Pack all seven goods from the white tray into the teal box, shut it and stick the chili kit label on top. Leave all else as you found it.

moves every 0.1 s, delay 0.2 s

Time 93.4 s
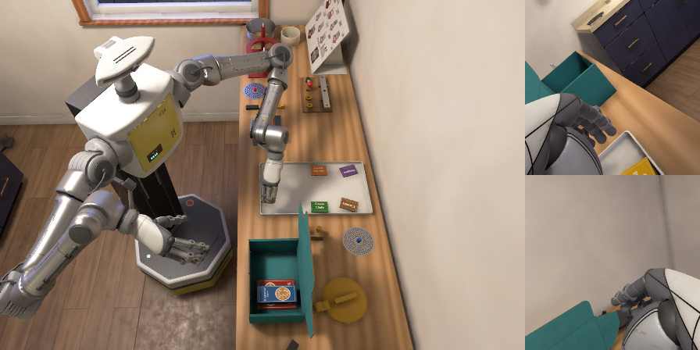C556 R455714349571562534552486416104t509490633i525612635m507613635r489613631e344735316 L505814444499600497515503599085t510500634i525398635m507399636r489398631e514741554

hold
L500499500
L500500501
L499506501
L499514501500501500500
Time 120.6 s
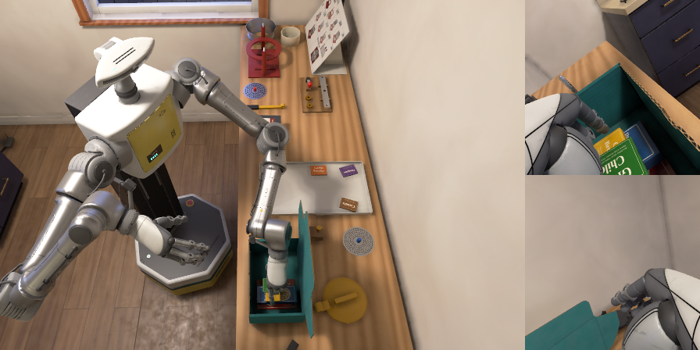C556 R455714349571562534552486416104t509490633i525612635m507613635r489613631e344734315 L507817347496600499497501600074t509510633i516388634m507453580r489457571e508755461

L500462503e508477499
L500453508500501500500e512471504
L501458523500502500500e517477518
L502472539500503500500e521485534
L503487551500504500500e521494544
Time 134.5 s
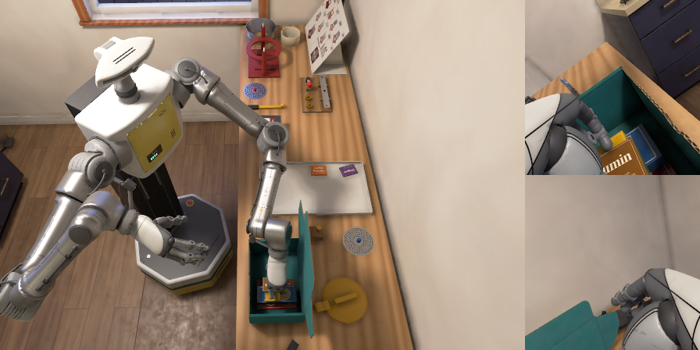C556 R455714349571562534552486416104t509490633i525612635m507613635r489613631e344734315 L507816347497600499497500600027t515480622i517423624m507452568r489454561e508754460

hold
Le496507498
Le492517499
Le487526499
Le483530497
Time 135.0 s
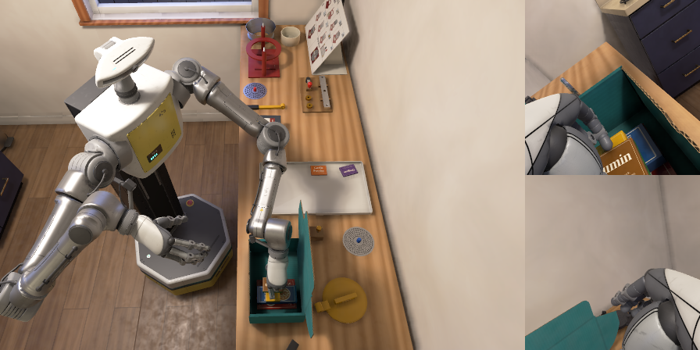C556 R455714349571562534552486416104t509490633i525612635m507613635r489613631e344734315 L507816347497600499498500600027t515480622i517423624m507452568r489454561e508755460

Le481529495
Le481524494
hold
hold
hold
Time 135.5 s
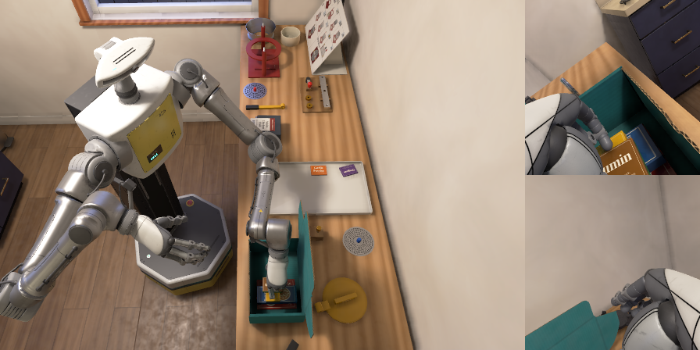C556 R455714349571562534552486416104t509490633i525612635m507613635r489613631e344734315 L507816347496600500498500600027t515480622i517423624m507452568r489454561e500769460

hold
Lt501494499i500506498
Lt500499500i500501500
L499498502t500501500i500499500
hold
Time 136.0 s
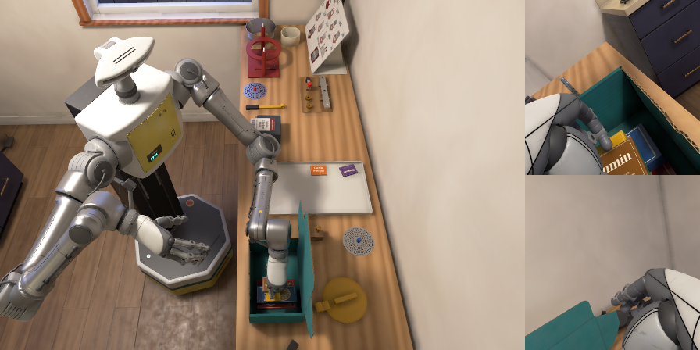C556 R455714349571562534552486416104t509490633i525612635m507613635r489613631e344734315 L507816347497600499497500600027t515480622i517423624m507452568r489454561e499770460

Lt500502500i500498500
Lt499503503i499494500m500501504r500501503
Lt498506506i499492503m500501507r500501506
Lt498509509i500490507m500502508r500501506
Lt498509508i500490509m500500507r500501506
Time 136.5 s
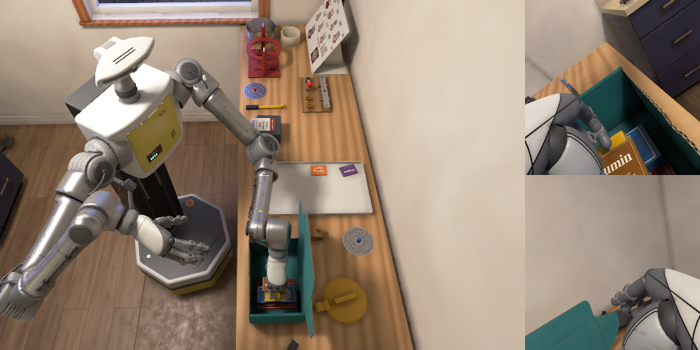C556 R455714349571562534552486416104t509490633i525612635m507613635r489613631e344734315 L507816347497600500498500600031t514483624i517419624m507453570r489455562e499770460

Lt498510505i500491507m500499505r500501505
Lt498509502i500491504m500499503
Lt498510501i500490502
Lt498510500i500489501m500500501
Lt498510500i500490500
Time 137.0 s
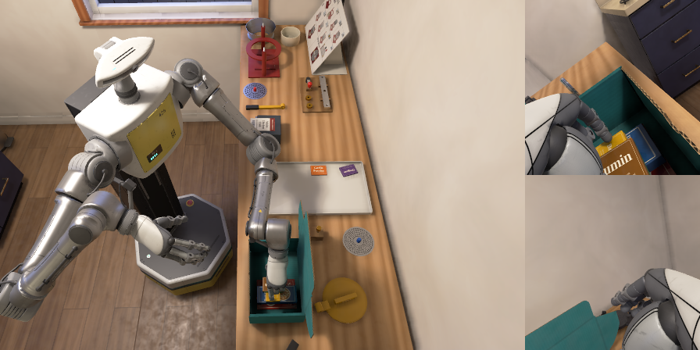C556 R455714349571562534552486416104t509490633i525612635m507613635r489613631e344734315 L507816347497600500497500600054t511498634i516402635m507453579r489456571e499770460

Lt499507499i500492499
hold
hold
hold
hold
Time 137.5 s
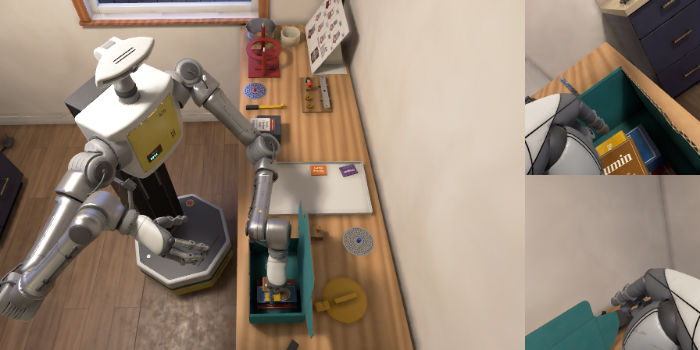C556 R455714349571562534552486416104t509490633i525612635m507613635r489613631e344734315 L507816347497600500497500600073t509510633i516388634m507453580r489456571e499770460

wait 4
L500498501
L500495501
L499485502
L499473503
L500460506
L501456515
L502469532499501499500
